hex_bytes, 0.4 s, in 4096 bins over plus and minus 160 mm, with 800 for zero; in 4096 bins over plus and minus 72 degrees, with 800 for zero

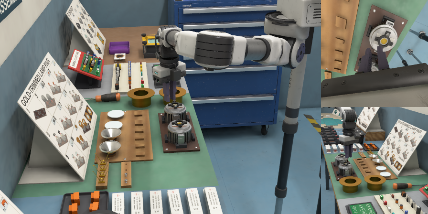R 18 629 1389, 1 100 0, 80 0 60, 15. Base. Camera 741, -1 43 90, 100 2 0

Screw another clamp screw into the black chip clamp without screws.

59F3D38747FC80566ED1C800800800
